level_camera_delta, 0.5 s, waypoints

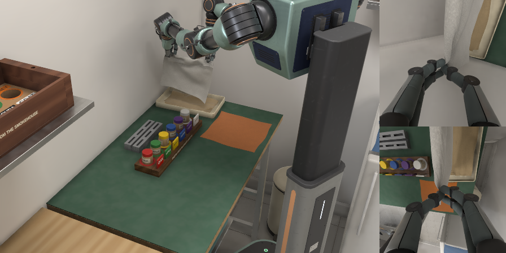R 101 834 1871, -6 98 -19, 38 20 90, 0, tips 0 -5 146, 12 3 147, -12 5 147. L -65 832 1931, 11 80 59, -35 59 -73, 0, tips 0 5 146, 12 -3 148, -12 -4 147. Base. Camera 1106, 1 54 84, 100 -2 0

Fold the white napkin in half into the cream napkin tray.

R498494507502491501500t500523487i500484492m500481490 L494495494491491498500t500476486i500519490m500519490 B500500500
